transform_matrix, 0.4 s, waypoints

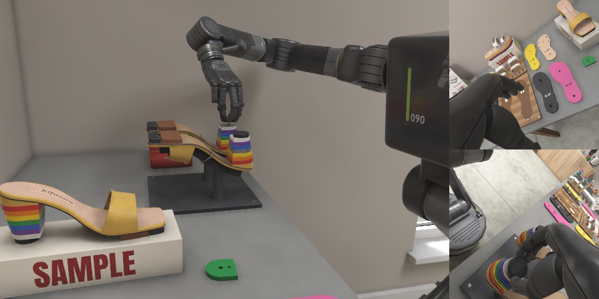R 390 -335 174, 0 2 -100, -16 99 2, 29, tips 15 21 124, 24 65 126, 6 65 125, -10 41 60, -21 40 54. L 325 264 316, 0 0 -100, -100 0 0, 96, tips 15 12 123, 21 -106 124, 4 -106 125, -13 -107 122, -28 -104 102. Base. Camera 708 535 343, -32 -91 -27, -94 33 1
right matrix: -0.986 -0.164 -0.004 0.390 -0.164 0.986 0.018 -0.335 0.001 0.018 -1.000 0.174; gripper: 0.029; thumb: 0.015 0.021 0.124; index: 0.024 0.065 0.126; middle: 0.006 0.065 0.125; ring: -0.010 0.041 0.060; little: -0.021 0.040 0.054
left matrix: 0.001 -1.000 -0.002 0.325 -1.000 -0.001 0.000 0.264 0.000 0.002 -1.000 0.316; gripper: 0.096; thumb: 0.015 0.012 0.123; index: 0.021 -0.106 0.124; middle: 0.004 -0.106 0.125; ring: -0.013 -0.107 0.122; little: -0.028 -0.104 0.102
base: 0.000 0.000 0.000

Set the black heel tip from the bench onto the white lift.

right matrix: -0.987 -0.163 -0.004 0.391 -0.163 0.986 0.018 -0.332 0.001 0.019 -1.000 0.171; gripper: 0.015; thumb: 0.016 0.028 0.123; index: 0.023 0.062 0.124; middle: 0.006 0.062 0.125
left matrix: 0.001 -1.000 -0.003 0.324 -1.000 -0.001 0.001 0.264 -0.001 0.003 -1.000 0.316
base: -0.001 0.000 0.000
